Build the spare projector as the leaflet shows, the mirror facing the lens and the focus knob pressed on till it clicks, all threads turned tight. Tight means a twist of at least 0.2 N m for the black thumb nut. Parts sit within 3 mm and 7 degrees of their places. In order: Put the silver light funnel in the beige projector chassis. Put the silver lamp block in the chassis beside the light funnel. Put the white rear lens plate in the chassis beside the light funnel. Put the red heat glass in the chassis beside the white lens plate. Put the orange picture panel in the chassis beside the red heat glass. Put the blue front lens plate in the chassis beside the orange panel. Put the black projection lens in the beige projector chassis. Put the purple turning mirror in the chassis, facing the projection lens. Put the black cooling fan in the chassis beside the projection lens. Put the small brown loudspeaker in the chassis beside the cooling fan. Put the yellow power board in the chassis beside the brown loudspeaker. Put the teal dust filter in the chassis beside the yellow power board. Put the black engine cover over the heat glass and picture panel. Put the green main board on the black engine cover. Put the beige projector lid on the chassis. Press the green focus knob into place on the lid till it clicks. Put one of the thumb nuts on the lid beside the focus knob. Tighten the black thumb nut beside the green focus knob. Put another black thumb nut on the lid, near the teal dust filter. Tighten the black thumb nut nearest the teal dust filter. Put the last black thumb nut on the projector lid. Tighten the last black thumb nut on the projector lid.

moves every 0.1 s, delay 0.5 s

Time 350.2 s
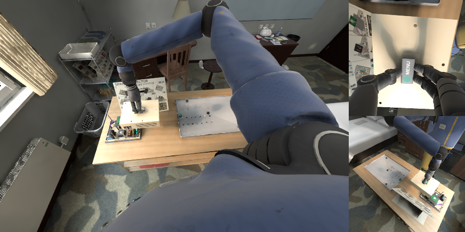C553 R434654386500600500510500400026t500477676i515526678m485526678e539535400 E474553

R469511494e469507490
R485518497e482517496
R496516499e494514500
R500509499
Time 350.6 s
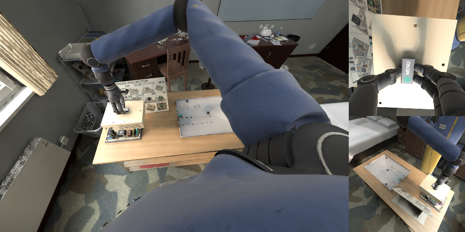C553 R405651381500600500510500400026t500477676i515526678m485526678e506526392 E474553

R500502499
hold
hold
hold
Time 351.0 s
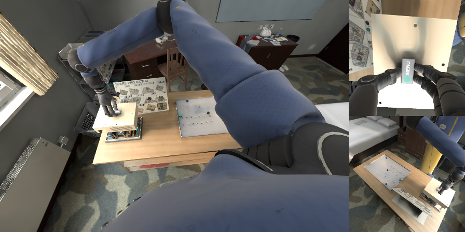C553 R397656380500600500510500400026t500477676i515526678m485526678e498529390 E474553

hold
hold
hold
R500498498
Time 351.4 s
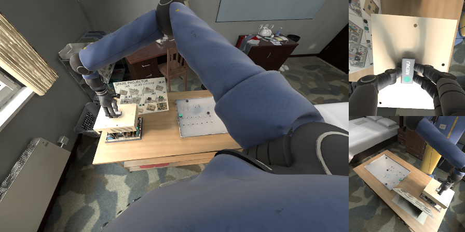C553 R396658380499600500510500400026t500477676i515526678m485526678e497530390 E474553

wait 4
R500498498
hold
hold
hold
R499502498499500499500
R498507498
R497515498499499499500
R498521499
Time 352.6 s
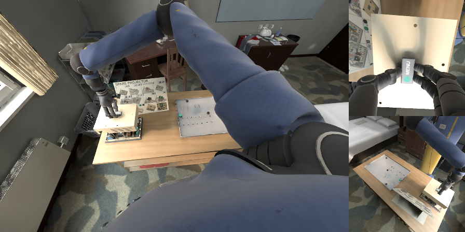C553 R397659380499600500510500400026t500477676i515526678m485526678e497531390 E474553

R500525499
R500525499
R500522498
R499518498
R500514498
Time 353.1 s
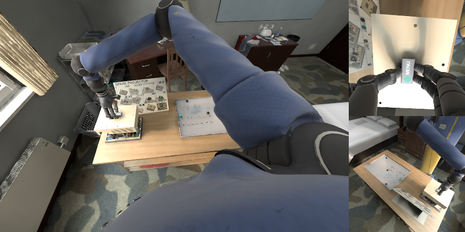C553 R396662380500600499510499401026t500477676i515526678m485526678e495533390 E474553

R500512497e495510498
R500508498e494506497
R499506499
R499503499
